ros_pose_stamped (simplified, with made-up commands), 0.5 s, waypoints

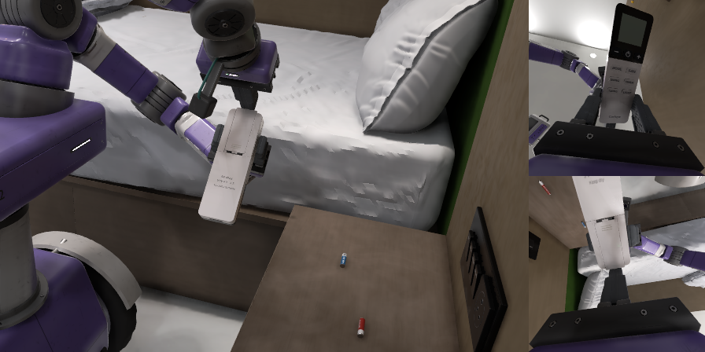R 450 66 397, 0 71 -71, -100 0 0, 0. L 448 43 338, 21 -79 58, 98 14 -15, 53. Camera 634 -641 626, -19 88 -43, 96 25 9
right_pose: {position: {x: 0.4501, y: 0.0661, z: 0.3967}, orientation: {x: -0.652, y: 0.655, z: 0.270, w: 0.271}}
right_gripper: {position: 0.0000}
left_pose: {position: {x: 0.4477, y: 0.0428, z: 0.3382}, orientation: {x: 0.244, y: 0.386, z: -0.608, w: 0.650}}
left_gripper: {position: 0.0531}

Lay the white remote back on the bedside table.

right_pose: {position: {x: 0.4499, y: 0.0601, z: 0.3903}, orientation: {x: -0.652, y: 0.655, z: 0.269, w: 0.270}}
left_pose: {position: {x: 0.4476, y: 0.0430, z: 0.3390}, orientation: {x: 0.243, y: 0.384, z: -0.608, w: 0.651}}
left_gripper: {position: 0.0420}
